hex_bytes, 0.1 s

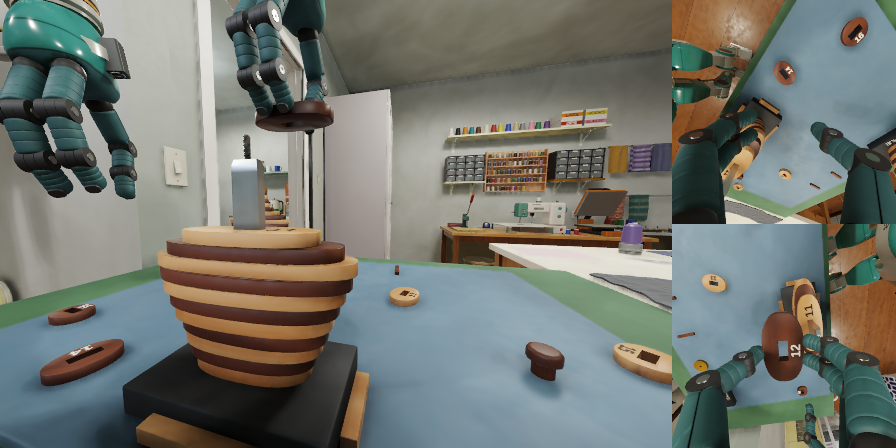R -44 -96 233, -1 100 -1, -40 -1 -92, 40, tips 0 -30 145, 12 28 147, -12 28 146. L -234 -23 227, 16 99 2, -33 3 94, 59, tips 0 39 145, 12 -37 147, -12 -37 146. Base. Head 0 5. Camera 1033, 0 9 100, 100 0 0

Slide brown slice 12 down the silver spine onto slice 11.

7F98B685F7FC805791CC580080080080080080080080080080080080080080080086D800800800800800800800800800800800800800800
